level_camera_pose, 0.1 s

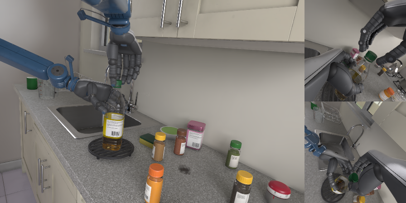R -124 118 774, -1 100 0, 14 0 99, 47, tips 21 32 176, 30 100 178, 6 101 178, -18 101 173, -39 103 155. L -127 233 772, 63 45 -64, -71 0 -70, 74, tips 21 -22 176, 30 -117 178, 6 -119 178, -18 -113 172, -39 -116 155. Camera 414, 3 23 97, 99 -12 0
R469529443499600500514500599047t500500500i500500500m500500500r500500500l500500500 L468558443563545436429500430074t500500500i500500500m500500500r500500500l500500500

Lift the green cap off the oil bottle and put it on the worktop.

R469529444500600500544500590047i500499500r500499500 L468559443562545436429499430059t499481497i499512499m500506499r500501500
